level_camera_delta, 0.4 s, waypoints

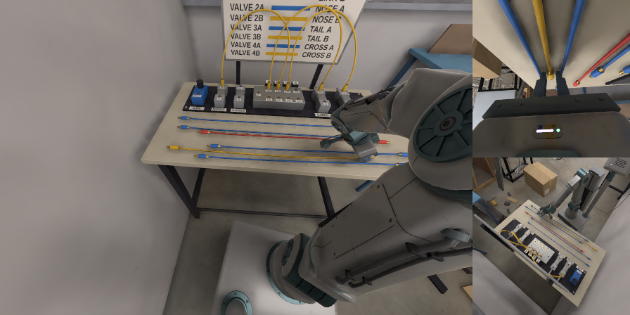R 453 435 342, 67 74 0, 1 -1 100, 18. Base. Camera 454, 0 79 61, 100 0 0

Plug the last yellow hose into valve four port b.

R500505500 B500500500
